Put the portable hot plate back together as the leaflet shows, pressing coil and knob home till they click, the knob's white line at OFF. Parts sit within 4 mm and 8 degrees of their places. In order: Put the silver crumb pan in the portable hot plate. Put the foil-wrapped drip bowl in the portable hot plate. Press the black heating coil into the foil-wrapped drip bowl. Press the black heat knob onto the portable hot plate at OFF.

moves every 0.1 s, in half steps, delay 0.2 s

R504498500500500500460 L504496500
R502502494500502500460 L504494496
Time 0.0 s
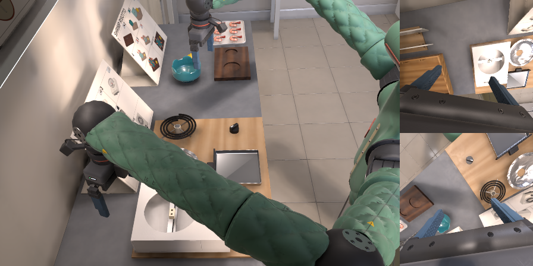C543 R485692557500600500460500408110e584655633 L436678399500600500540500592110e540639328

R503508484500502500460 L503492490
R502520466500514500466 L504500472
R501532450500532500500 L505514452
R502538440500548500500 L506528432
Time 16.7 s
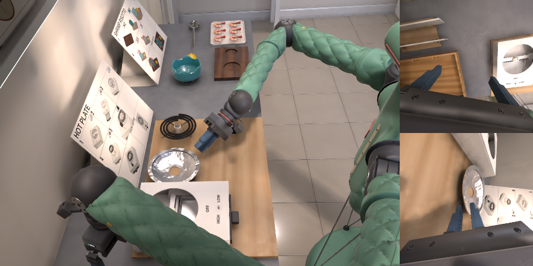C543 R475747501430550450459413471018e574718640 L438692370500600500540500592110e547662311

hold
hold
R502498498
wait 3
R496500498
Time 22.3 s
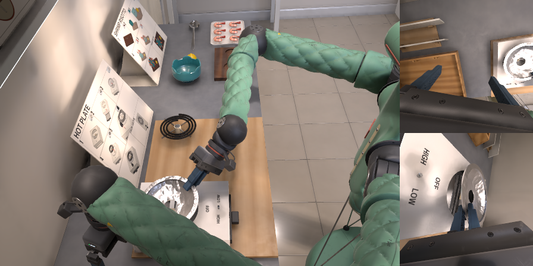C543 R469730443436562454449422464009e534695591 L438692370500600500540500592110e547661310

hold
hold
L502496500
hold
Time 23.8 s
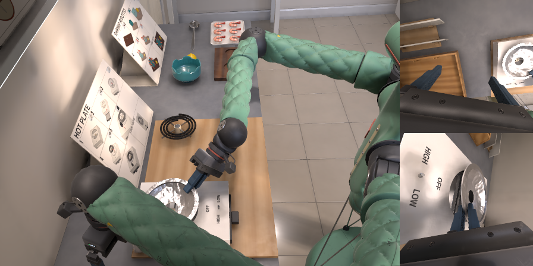C543 R469733442436561454449421466009e534697590 L437692369500600500540500592110e547661310

R504506500500500500507
hold
hold
hold
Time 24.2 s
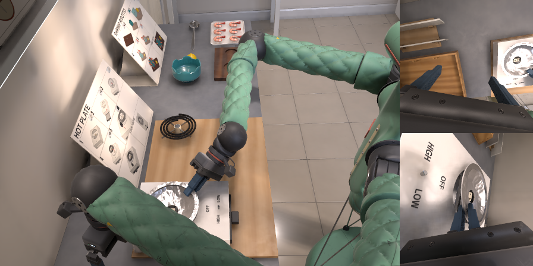C543 R468736442436562454449421466009e534700590 L437692369500600500540500592110e547661310

hold
hold
R510496507
R517496511
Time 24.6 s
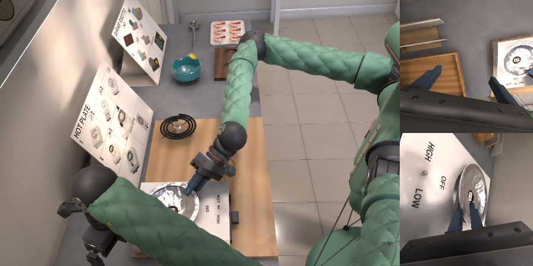C543 R468736443436562454449421466016e534700590 L437692369500600500540500592110e547661310

R523496516
R525496516
R523496518
R521496523
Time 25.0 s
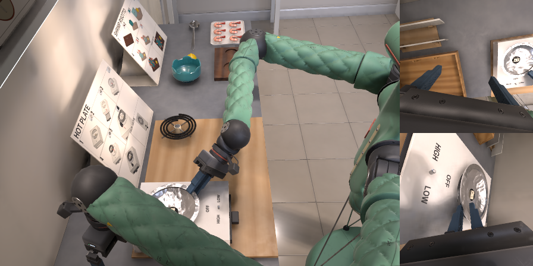C543 R472736445436562454449421466016e535700593 L437692369500600500540500592110e547661310

R511490545502498496500e520486533
R501484570505498490518
R492482592511496483500
R487484605520496473500
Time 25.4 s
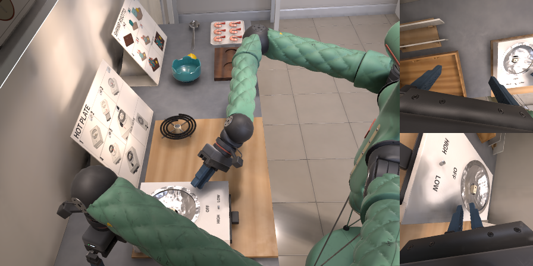C543 R474735452437563454448422465016e538699598 L437692369500600500540500592110e547662310

R483486611524494469500
R483490609524494469500
R481494611524494469500
R481494611524494469500
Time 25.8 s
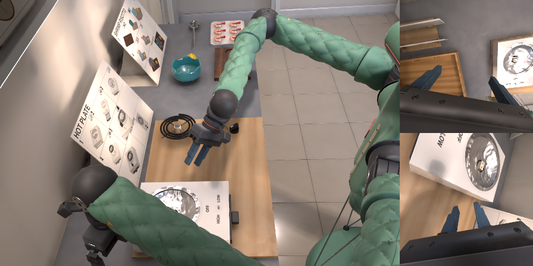C543 R471733473452579462437439453034e546688609 L438692369500600500540500592110e547662310

R479498613526494468500
R479502611526494470500
R479504611526494470500
R479506609526494472500
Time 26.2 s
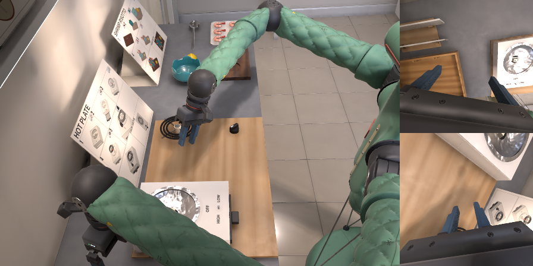C543 R466732497472593476428463441034e552683615 L437692369500600500540500592110e547662310

R477510611526494472500e489488483
R475516609526496474500
R476518595519496481500
R481522573513498491500
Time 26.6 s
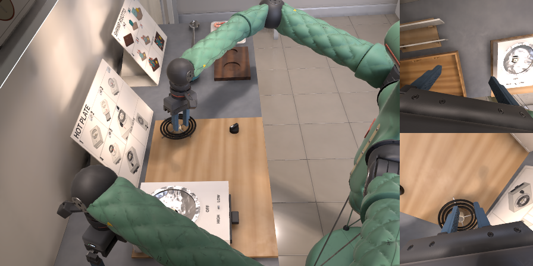C543 R460735519493599492426490433034e553681615 L437692369500600500540500592110e547662310

R489524545
R497526522
R502518506
R502508502
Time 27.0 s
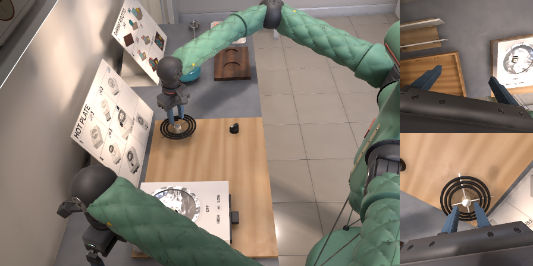C543 R456740532500600499427499432034e553681616 L437692370500600500540500592110e548662310

R502502500500500500500
hold
hold
R502496502
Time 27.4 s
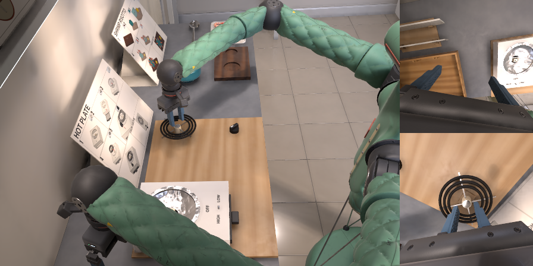C543 R456742533500600500427500432034e553683616 L437692369500600500540500592110e548662310

hold
R502502500
R502512500
R502520500
R502522500
R502518500
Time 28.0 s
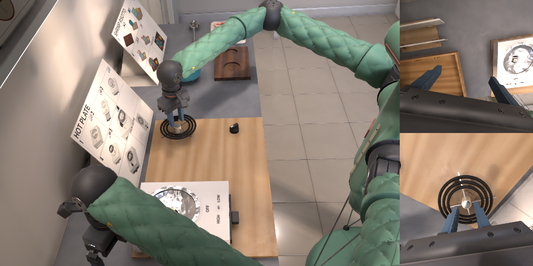C543 R456743533500600500427500432034e552684616 L437692369500600500540500592110e548662310

R504510500
hold
hold
R502498502500500500466
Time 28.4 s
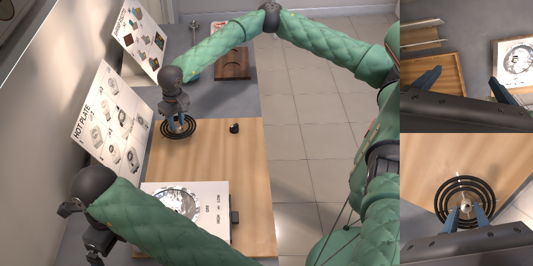C543 R456748532500600500427500432034e552686616 L437692369500600500540500592110e548662310

hold
hold
hold
hold
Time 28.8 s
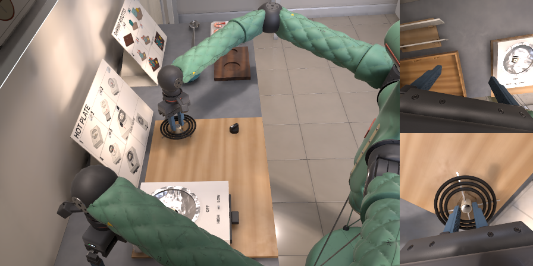C543 R456748533500600500427500432024e552686616 L437692369500600500540500592110e548662310

hold
R502484500
R502470500
R504456500
R504450496e493478484
R503452480
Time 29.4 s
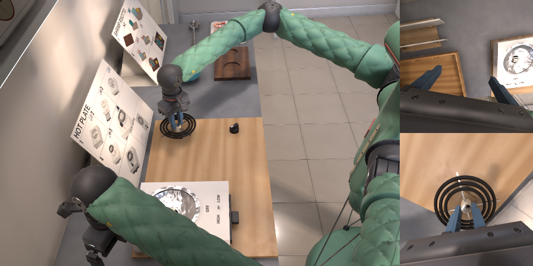C543 R456746533500600500427500432024e552685616 L437692369500600500540500592110e548662310

R501462460
R500466432
R500464410
R501466398
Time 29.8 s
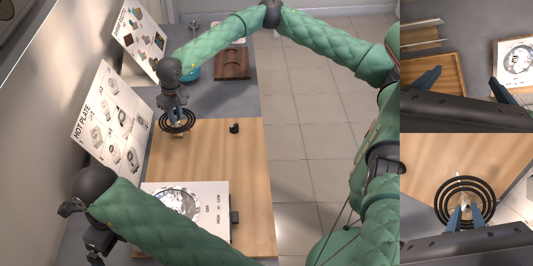C543 R456737528500600500427500432024e551680613 L438692369500600500540500592110e548662310

R501468394
R503472392e453486417
R503474394
R501476392
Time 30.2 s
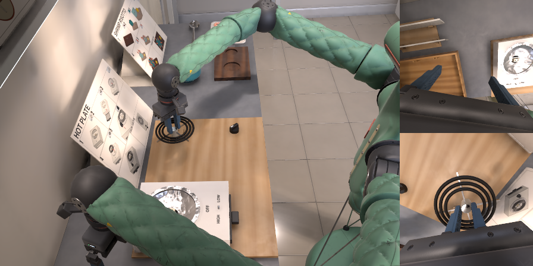C543 R456731508500600500427500432024e543676600 L437692369500600500540500592110e548662310

R501482390
R503484390
R503486392
R503488392
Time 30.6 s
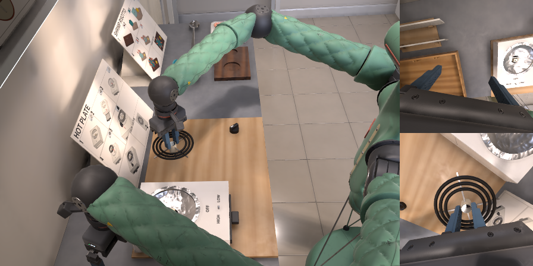C543 R456727485500600500427500432024e536673584 L437692369500600500540500592110e548662310

R503492390e467502394
R501496390e471504392
R501500392
R503504394
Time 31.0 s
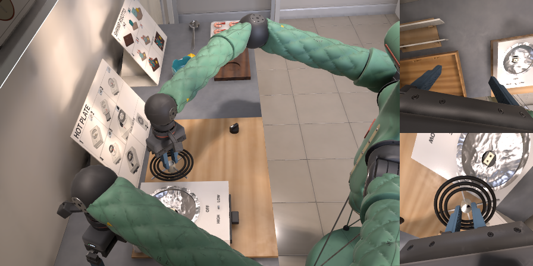C543 R456725462500600500427500432024e530672565 L437692369500600500540500592110e548661310

R502508406
R503512430
R503514456
R503516482
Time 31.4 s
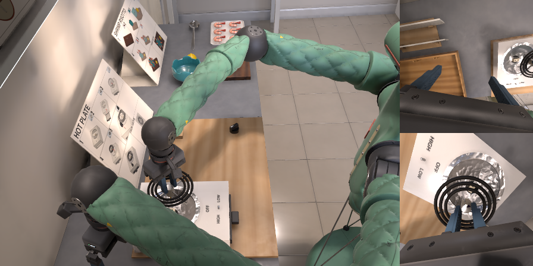C543 R456727440500600500427500432024e527672546 L437692369500600500540500592110e548661310

R504516494
R502512502
R502508502
R502506500
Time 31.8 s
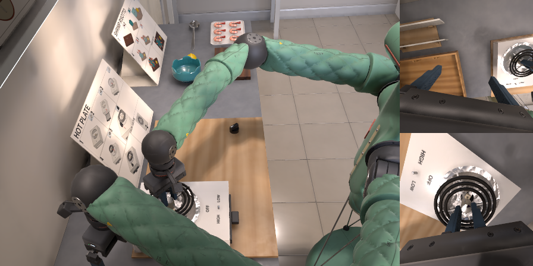C543 R456731434500600500427500432024e525675541 L437692370500600500540500592110e547661311

R504502500
R504500502
R504498502
R502498502
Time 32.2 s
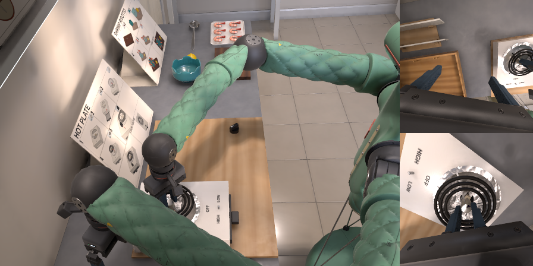C543 R456733433500600500427500432024e525676541 L437692369500600500540500592110e548661310

hold
hold
R504496500
hold
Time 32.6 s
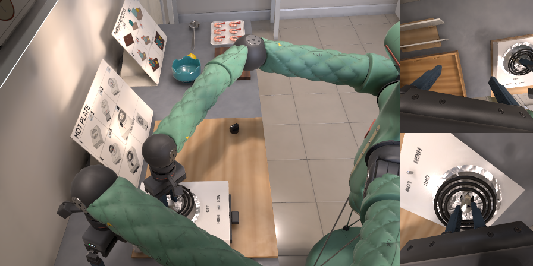C543 R456734434500600500427500432024e525676541 L437692369500600500540500592110e548661310

hold
R504496502
R504500502
R504502500
R504504500
R502504500
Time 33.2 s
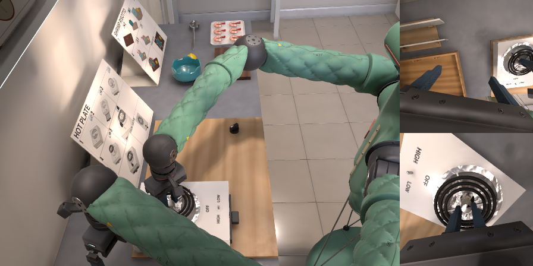C543 R456735434500600500427500432024e525676541 L437692369500600500540500592110e548661310

R502508500
hold
R504498502
hold
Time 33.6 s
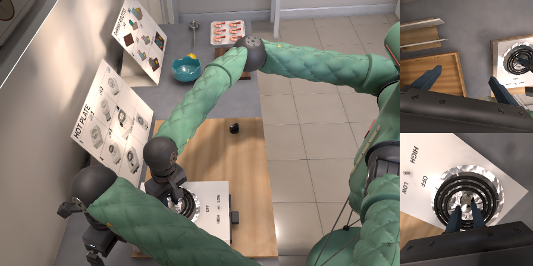C543 R456737434500600500427500432024e525677541 L437692369500600500540500592110e548661310

hold
R504504500
R502514500
R504518500
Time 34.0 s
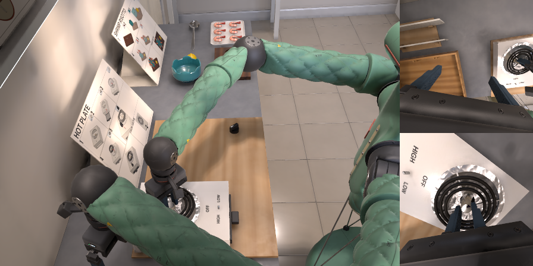C543 R456737434500600500427500432024e525678541 L437692369500600500540500592110e548661310

R504522500
R504524500
R504524500500500498500
R504518500
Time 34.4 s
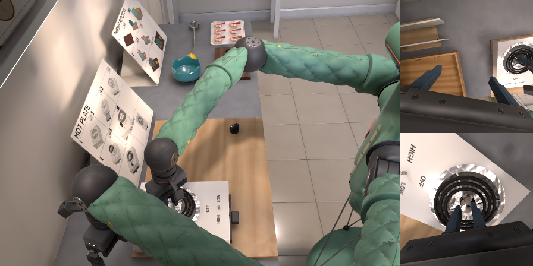C543 R456738434499600499427499432024e525678542 L438692369500600500540500592110e547661310

R504512500
R504504500
R504496500
R504492500
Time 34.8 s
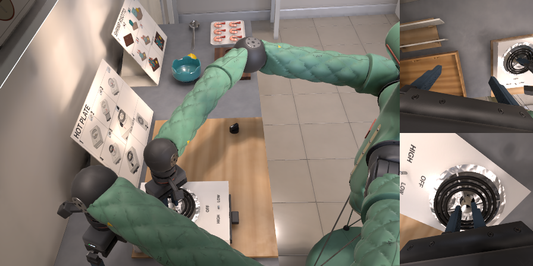C543 R456738434500600500427499432024e524679541 L437692369500600500540500592110e547661311

R504490500
hold
hold
hold
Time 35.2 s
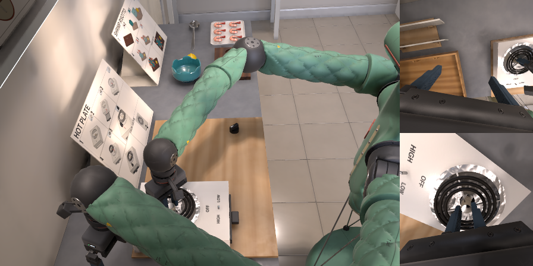C543 R456738434500600500427500432024e525678542 L437692369500600500540500592110e547661311

R504494502
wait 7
R504496502500500500511
hold
hold
hold
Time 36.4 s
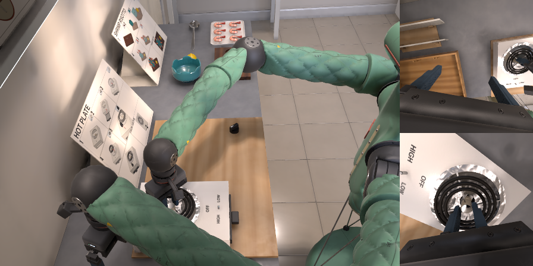C543 R456738434500600500427500432035e525678542 L437692369500600500540500592110e548661310

hold
R502488500
R502472500
R506464504
R509466511
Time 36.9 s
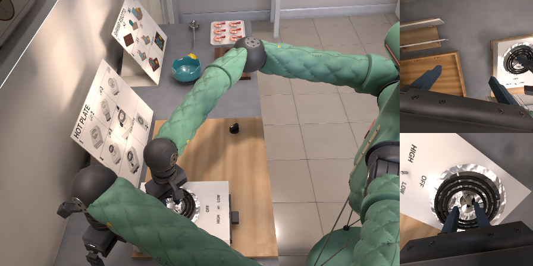C543 R456737434500600500427500432035e525678542 L437692369500600500540500592110e548661310

R520476531500506500500
R532484556500512500500
R545494579500524500500
R554498594500538500500
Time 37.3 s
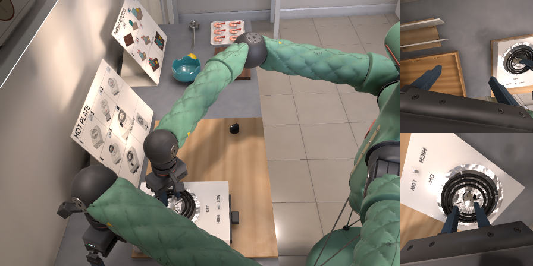C543 R458731436500600500425500433035e526675545 L437692369500600500540500592110e547661311

R558500600500548500500
R558500600500554500500e530486592
R558502600500556498500e536482591
R558504602500556498500e540484591
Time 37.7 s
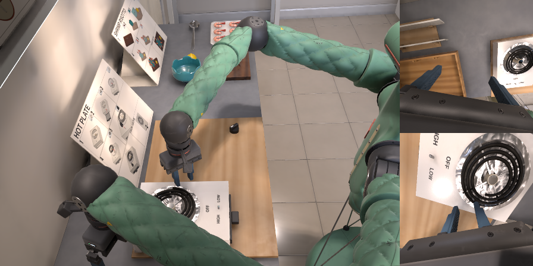C543 R467731455499600499412499453035e530671566 L438692370500600500540500592110e548661310

R558508602500556498500e542490589
R557508604500558498500e546488587
R556508602500556498500
R556508602500556500500
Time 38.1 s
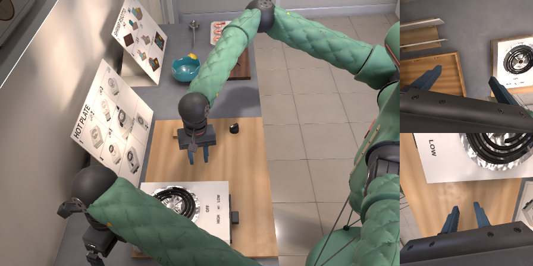C543 R479733476499600500400499492035e540666587 L438692369500600500540500592110e548661310

R558510602500556500500
R556512602500556498500e561492576
R556512602500556498500
R556514600500556498500
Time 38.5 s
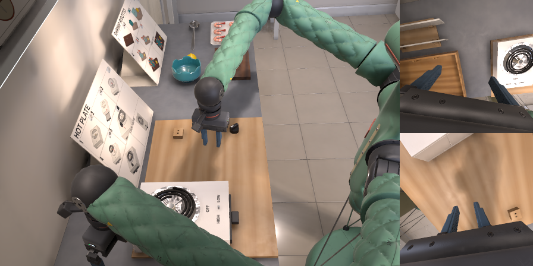C543 R489735497499600499405499531035e552663606 L438692369500600500540500592110e547662310

R556514600502552500500
R554518600502548500500e568502567
R550518589500536498500e564506560
R541518575500522498500e551516549
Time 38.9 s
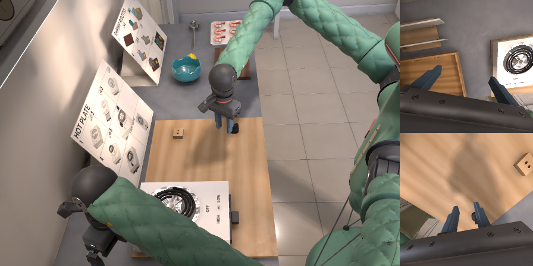C543 R500739518499600500425500566035e568661623 L438692369500600500540500592110e547662310

R529522552500510500500e530522532
R514524525e507518512
R505520508
R502512500
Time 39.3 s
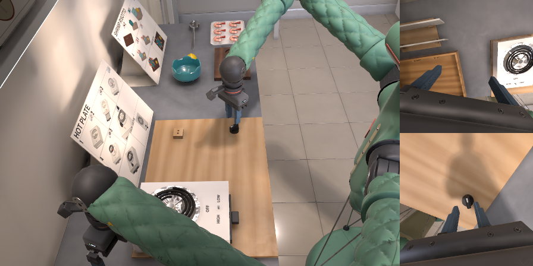C543 R508743534500600500439500579035e581663635 L438692369500600500540500592110e547662310

hold
hold
R504496502500500500500
hold
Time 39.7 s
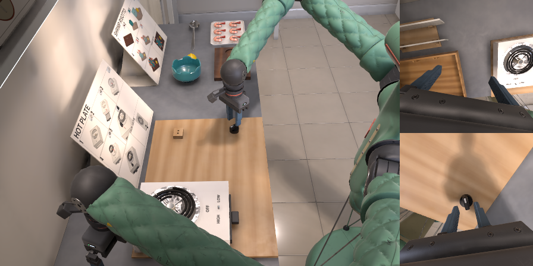C543 R509747535500600500439500579035e581664635 L437692369500600500540500592110e547662310

hold
hold
R502498500
R500500498
hold
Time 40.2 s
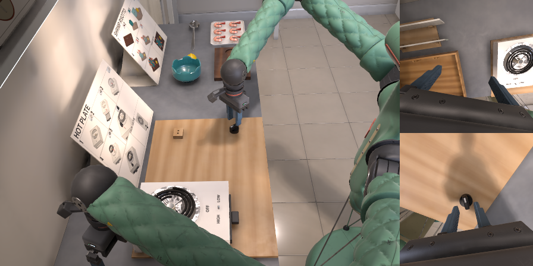C543 R509747535500600500439500579035e581664635 L437692369500600500540500592110e547662310

R502498500
hold
hold
R504506502
R504516502
